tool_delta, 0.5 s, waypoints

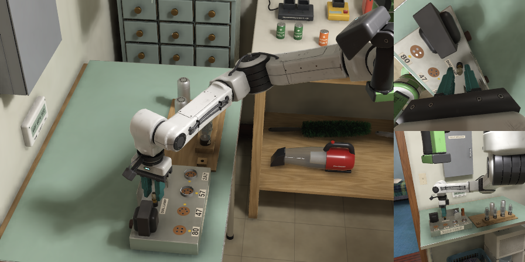R -130 1174 1243, 0 100 0, -91 0 41, 26. Base. Camera 1270, -1 61 79, 100 1 0

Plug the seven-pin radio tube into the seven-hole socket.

R431504443500500477504 B500499500
